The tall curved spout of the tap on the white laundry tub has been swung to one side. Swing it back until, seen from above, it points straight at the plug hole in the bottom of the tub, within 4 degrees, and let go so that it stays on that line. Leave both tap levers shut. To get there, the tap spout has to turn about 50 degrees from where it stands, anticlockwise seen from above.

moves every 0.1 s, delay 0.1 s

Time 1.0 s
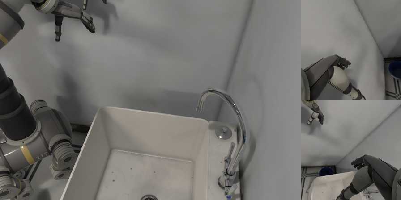C547 R442608420500600500581500558081t513490603i518589604m503590605r489590602l476588586e384598347 L438636518500600500419500442080t513510603i518411604m503411605r489410602l476412586e368639544

hold
R504501499499500499500t500503501i500497501m500496500r500496500l500497501
R511502499498500498500t500507501i500493501m500493500r500493500l500495503
R524505498495500496500t500510501i500490501m500490500r500490500l500493504
R539507496492499493500t500506500m500490500r500490500l500494503
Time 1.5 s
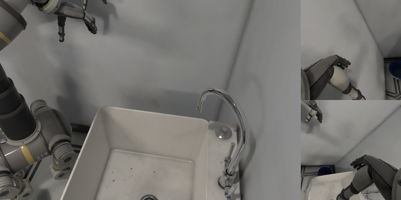C547 R447609420503600497581499558073t513497605i518581606m503583605r490583602l476583588e386598348 L438636518500600500419500442080t513510603i518411604m503411605r489410602l476412586e368639544

R549509495491499491500t500504500i500496500m500495500r500495500l500498501
R551508496490500490500t500501500i500501500m500499500r500497500l500497501
R550508497490500490500t500512501i500495500m500498500
R550507497490500490500t500502500i500499500l501500500
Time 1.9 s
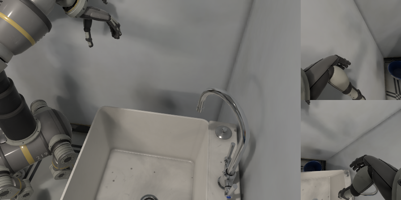C547 R468612418516597483581497559063t513502605i518578606m503577605r490577602l476578590e397598353 L438636518500600500419500442080t513510603i518411604m503411605r489410602l476412586e368639544

R540506497492500492500t500503500i500499500l500499500
R524503498495500495500t501513499i500494500m500495500
R512501499497500497500t500499500i500499500m500499500
R509501499498500498500m500501500l501498501
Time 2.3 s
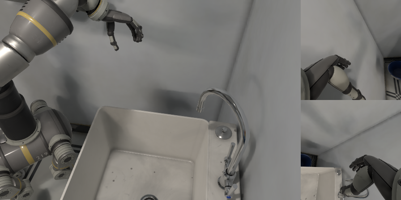C547 R481614416524594475580495559049t513511605i518573606m503573605r490576602l476577591e404599357 L438636518500600500419500442080t513510603i518411604m503411605r489410602l476412586e368639544

R510502500498499498500
R510502500498499498500
R509501499498500498500l500501500
R509501499498500498500
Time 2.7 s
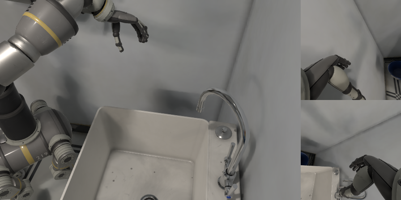C547 R485614416527592472580495560059t512504605i518575606m503575605r490576602l477576591e406599358 L438636518500600500419500442080t513510603i518411604m503411605r489410602l476412586e368639544

R510501499498500498500
R510501499498500498500e502493502 Le500500500
R510501499498500498500e500489502
R512503499498500498500e501485503
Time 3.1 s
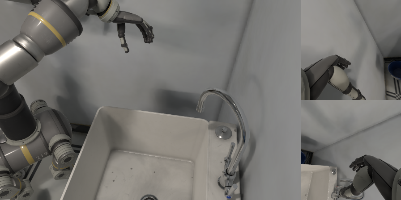C547 R489615416529591470580495560059t512504605i518575606m503575605r490576602l477577591e407598359 L438636518500600500419500442080t513510603i518411604m503411605r489410602l476412586e368639544

R514503500497500497500e503486504
R514503500497500497500e503487504
R514502499497500497500e503489504
R513502499498500498500e503490504
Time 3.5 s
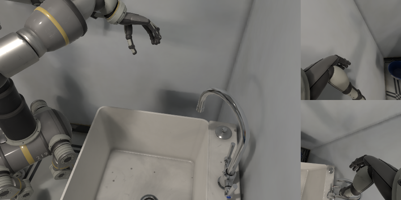C547 R495616415533588466580494560059t512504605i518575606m503575605r490576602l477577591e408592361 L438636518500600500419500442080t513510603i518411604m503411605r489410602l476412586e368639544

R513503499498499498500e504491505
R515503499497499497500e504491505
R522505497495500496500e507482510
R531507495494500494500e509468517
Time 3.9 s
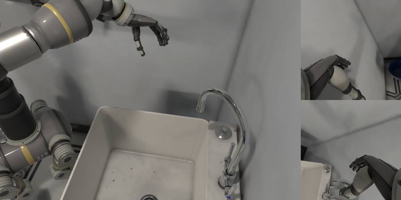C547 R502617414536585462579493561059t512504605i518575606m503575605r490576602l477577591e411587364 L438636518500600500419500442080t513510603i518411604m503411605r489410602l476412586e368639544

R538510495492499492500e513469522
R543513493491499491500
R545517490491500491500
R540519488492500492500
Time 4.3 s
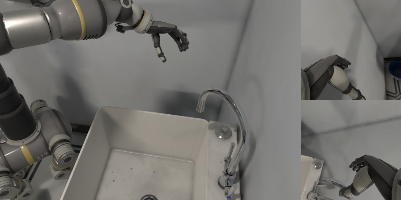C547 R520622411546575452578492562059t512504605i518575606m503575605r490576602l477577591e418577375 L438636518500600500419500442080t513510603i518411604m503411605r489410602l476412586e368639544

R531518488493499493500e516496522
R520513490495499495500
R511507493497500497500
R505504496
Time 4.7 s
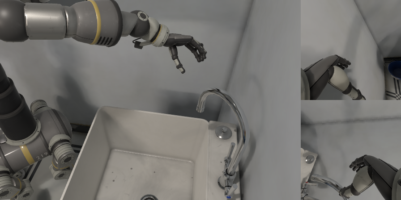C547 R530627407551568447577491563059t512504605i518575606m503575605r490576602l477577591e423576382 L438636519500600500419500442080t513510603i518411604m503411605r489410602l476412586e368639544

hold
hold
R504504496t500499500i500501500m500499500e503497506
R508509491499502500500t500502500i500497500m500496500r500496500l500496501e507495513
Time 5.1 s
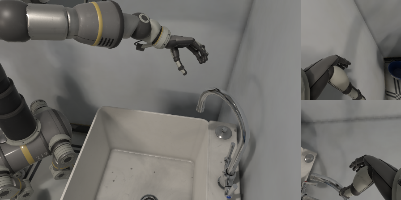C547 R531628406552567447577491563059t512503605i518576606m503575605r490576602l477577591e424576383 L438636518500600500419500442080t513510603i518411604m503411605r489410602l476412586e368639544

R514514487499503501500t500506500i500494500m500495500r500495500l500495501
R518518484499504502500t500508500i500491500m500495500r500495500l500495500
R519521482499504502500t500502500i500496500m500495500r500495500l500496500e516506525
R518520483499504502500t500503500i500496500m500495500r500495500l500496500e516508526
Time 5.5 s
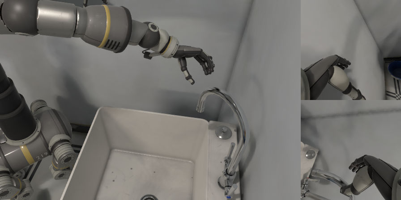C547 R537634401548568444580493560047t513509605i518568606m503570605r490571602l477571592e427576389 L438636518500600500419500442080t513510603i518411604m503411605r489410602l476412586e368639544

R515516486499503501500t500505500i500495500m500495500r500495500l500495500e514512520
R511514488499502501500t500502500m500495500r500495500e509512514
R507509491t500503500i500494500m500495500r500495500l500496500
R504505494500501500500t500504500i500494500m500495500r500495500l500495500
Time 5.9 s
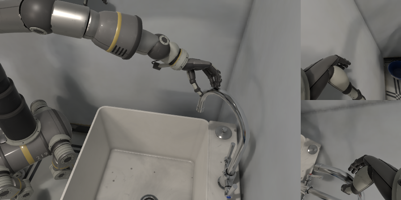C547 R543642394544568441582496557038t513512605i518563606m503563605r490564602l477565592e434581398 L438636518500600500419500442080t513510603i518411604m503411605r489410602l476412586e368639544

Ri500494500m500495500r500495500
Rt500505500i500493500m500495500r500495500l500496500
R500500500t500506500i500493500m500495500r500495500l500495500
Rt500506500i500493500m500495500r500495500l500495500
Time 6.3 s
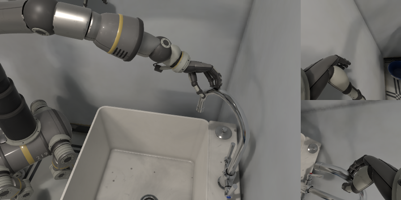C547 R543642394544568441583496556027t513517605i518555606m503557605r490558602l477560592e434582399 L438636518500600500419500442080t513510603i518411604m503411605r489410602l476412586e368639544

Rt500507500i500493500m500495500r500495500l500495500
Rt500506500i500496500m500495500r500495500l500495500
R497500498500498500500t500501499i500498499m500495500r500495500l500495500
R494500495500495500500m500494500r500495500l500495500
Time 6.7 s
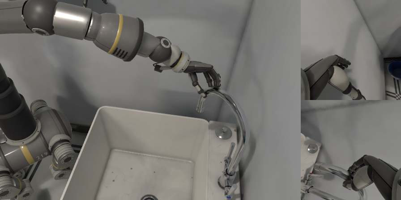C547 R543642394544568441582496557018t513521605i518551607m503551606r490552603l477553592e433582398 L438636519500600500418500442080t513510603i518411604m503411605r489410602l476412586e368639544

R487500490500491500500t500509498i500493498m500499499r500499500l500493500e489492480
R482499487500487500500t501516497i500491498m500500499r500498499l500494500e485488476
R480500484500484500500t501521495i499489497m500499498r500497499e483488476
R480500483500484500500t501520494m500497498r500497499l501497499
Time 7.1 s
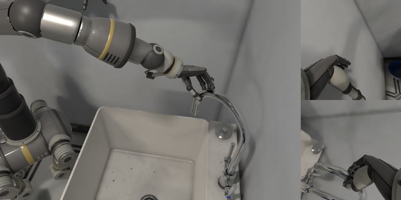C547 R537642389554567450571496571015t513523605i518550606m503551605r489551603l476549593e428578389 L438636518500600500419500442080t513510603i518411604m503411605r489410602l476412586e368639544

R481500482500484500500i499489496l501496499
R483500481500484500500e487495484
R483500480501485501500e489498485
R485500479501485501500e490501487
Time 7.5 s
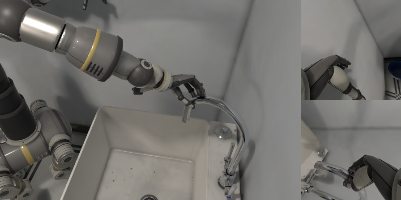C547 R530642381565567464552496585014t513523605i518549606m503550605r489551603l476549593e422576381 L438636518500600500418500442080t513510603i518411604m503411605r489410602l476412586e368639544

R486500478500485500500e495505489
R487500478500485500500
R489500477501484500500
R490500477501485500500
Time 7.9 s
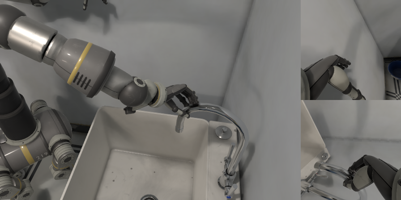C547 R525642373571567480530496595014t513523605i518549606m503550605r489551603l476549593e421579377 L438636519500600500419500442080t513510603i518411604m503411605r489410602l476412586e368639544

R492500478500486500500
R494500481500488501500r501497499l502496499
R496500487500492501500
R497500492501495500500
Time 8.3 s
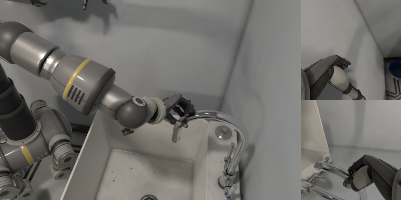C547 R522642365573568493513496599014t513523605i518549606m503550605r490551603l476549593e423588376 L438636518500600500419500442080t513510603i518411604m503411605r489410602l476412586e368639544

R498500496
hold
hold
hold
R499500500t500510498i499495499m500499500r500499499l501498499
